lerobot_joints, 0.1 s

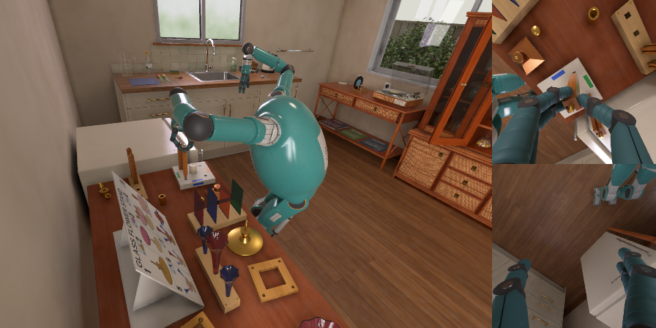R joints 101 119 -45 115 123 -111 -58, 324 -415 330, 0 0 -100, 0 100 0, 126, tips 0 -75 146, 12 74 147, -12 74 147. L joints 118 93 -79 122 -69 90 61, 408 276 201, -3 -2 -100, 99 10 -3, 10, tips 0 14 144, 12 -10 145, -12 -16 146. Torso joints 405. Base. Camera -101 1186 737, 20 -84 -51, -96 -27 8
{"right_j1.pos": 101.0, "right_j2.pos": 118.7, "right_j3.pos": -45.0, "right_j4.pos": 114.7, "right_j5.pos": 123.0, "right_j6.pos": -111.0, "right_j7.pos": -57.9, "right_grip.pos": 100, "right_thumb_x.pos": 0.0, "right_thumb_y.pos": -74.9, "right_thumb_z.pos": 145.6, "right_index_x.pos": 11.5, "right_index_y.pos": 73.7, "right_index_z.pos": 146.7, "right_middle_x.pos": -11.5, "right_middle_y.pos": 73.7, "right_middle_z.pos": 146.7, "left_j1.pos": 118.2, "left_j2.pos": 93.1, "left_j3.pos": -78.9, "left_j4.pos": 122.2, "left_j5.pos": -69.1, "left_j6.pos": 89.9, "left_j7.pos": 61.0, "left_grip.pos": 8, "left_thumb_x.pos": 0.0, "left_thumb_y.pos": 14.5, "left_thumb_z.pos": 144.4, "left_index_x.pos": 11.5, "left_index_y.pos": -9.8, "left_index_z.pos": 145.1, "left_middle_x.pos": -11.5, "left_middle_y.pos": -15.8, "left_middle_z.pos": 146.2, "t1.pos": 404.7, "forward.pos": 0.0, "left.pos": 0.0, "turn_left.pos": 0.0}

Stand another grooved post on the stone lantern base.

{"right_j1.pos": 101.0, "right_j2.pos": 118.7, "right_j3.pos": -45.0, "right_j4.pos": 114.7, "right_j5.pos": 123.0, "right_j6.pos": -111.0, "right_j7.pos": -57.9, "right_grip.pos": 100, "right_thumb_x.pos": 0.0, "right_thumb_y.pos": -74.9, "right_thumb_z.pos": 145.6, "right_index_x.pos": 11.5, "right_index_y.pos": 73.6, "right_index_z.pos": 146.8, "right_middle_x.pos": -11.5, "right_middle_y.pos": 73.6, "right_middle_z.pos": 146.8, "left_j1.pos": 118.0, "left_j2.pos": 93.6, "left_j3.pos": -78.9, "left_j4.pos": 122.1, "left_j5.pos": -68.8, "left_j6.pos": 89.6, "left_j7.pos": 64.4, "left_grip.pos": 0, "left_thumb_x.pos": 0.0, "left_thumb_y.pos": 6.6, "left_thumb_z.pos": 141.4, "left_index_x.pos": 11.5, "left_index_y.pos": -8.3, "left_index_z.pos": 144.4, "left_middle_x.pos": -11.5, "left_middle_y.pos": -4.9, "left_middle_z.pos": 142.3, "t1.pos": 404.7, "forward.pos": -0.1, "left.pos": 0.1, "turn_left.pos": 0.0}
